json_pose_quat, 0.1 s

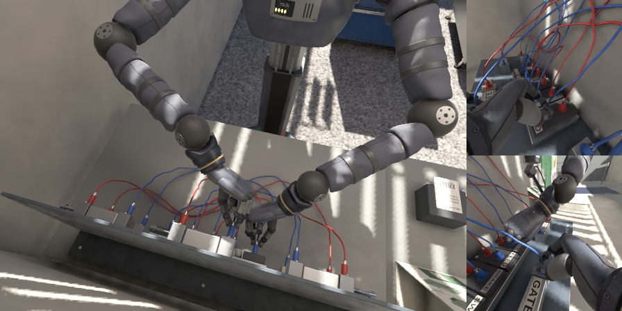R 634 -33 257, 76 7 -65, -9 100 0, 0, tips 20 38 124, 17 55 126, 7 45 63, -10 42 56, -22 42 51. L 635 28 118, 75 0 -66, 13 98 15, 0, tips 19 -35 124, 16 -53 126, 7 -45 63, -10 -42 56, -22 -42 51. Base. Camera 780 11 848, -46 -13 -88, -24 97 -1
{"right": {"position": [0.634, -0.033, 0.257], "rotation": [0.418, -0.041, 0.907, 0.021], "gripper": 0.000, "thumb": [0.020, 0.038, 0.124], "index": [0.017, 0.055, 0.126], "middle": [0.007, 0.045, 0.063], "ring": [-0.010, 0.042, 0.056], "little": [-0.022, 0.042, 0.051]}, "left": {"position": [0.635, 0.028, 0.118], "rotation": [0.411, 0.089, 0.906, 0.041], "gripper": 0.000, "thumb": [0.019, -0.035, 0.124], "index": [0.016, -0.053, 0.126], "middle": [0.007, -0.045, 0.063], "ring": [-0.010, -0.042, 0.056], "little": [-0.022, -0.042, 0.051]}, "base": [0.000, 0.000, 0.000]}

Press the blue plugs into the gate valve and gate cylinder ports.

{"right": {"position": [0.651, -0.037, 0.252], "rotation": [0.421, -0.039, 0.906, 0.019], "thumb": [0.016, 0.047, 0.121], "index": [0.018, 0.045, 0.123], "little": [-0.021, 0.041, 0.051]}, "left": {"position": [0.653, 0.030, 0.115], "rotation": [0.415, 0.089, 0.905, 0.041], "thumb": [0.016, -0.043, 0.121], "index": [0.018, -0.043, 0.122], "ring": [-0.010, -0.043, 0.055]}}
